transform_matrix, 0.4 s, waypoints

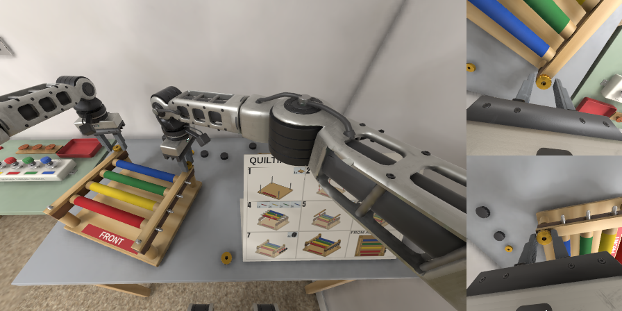R 472 147 134, 0 0 -100, -97 25 0, 29. L 555 415 132, 0 0 -100, -13 99 0, 38. Base. Head 0 45. Camera 121 0 523, 71 0 -71, 0 -100 0
right matrix: -0.250 -0.968 0.004 0.472 -0.968 0.250 0.002 0.147 -0.003 -0.003 -1.000 0.134; gripper: 0.029
left matrix: -0.992 -0.126 -0.001 0.555 -0.126 0.992 0.000 0.415 0.001 0.000 -1.000 0.132; gripper: 0.038
base: 0.000 0.000 0.000
head: -0.002 0.786

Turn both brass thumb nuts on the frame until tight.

right matrix: 0.520 -0.854 0.001 0.471 -0.854 -0.520 0.004 0.145 -0.003 -0.003 -1.000 0.134; gripper: 0.038
left matrix: -0.592 -0.806 0.000 0.556 -0.806 0.592 0.000 0.414 0.000 0.000 -1.000 0.133
